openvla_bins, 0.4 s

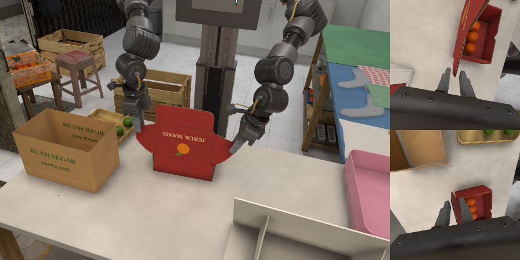R -185 -14 1003, 0 80 60, 21 -59 78, 22. L 125 54 970, -41 66 62, 21 -60 77, 22. Base. Camera 1533, 6 -82 -57

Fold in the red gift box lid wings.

128 134 132 128 128 128 51 126 132 131 127 128 128 50 128 128 128
